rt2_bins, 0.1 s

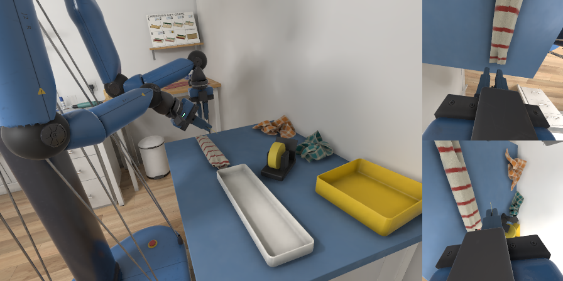R 408 15 121, 76 10 -64, 64 9 77, 2. L 425 163 111, -1 0 -100, -100 -3 1, 16. Base. Camera 275 -688 397, 18 89 -42, 97 -24 -10

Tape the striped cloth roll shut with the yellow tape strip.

0 126 130 123 130 124 128 254 128 128 127 129 130 128 213 128 128 128
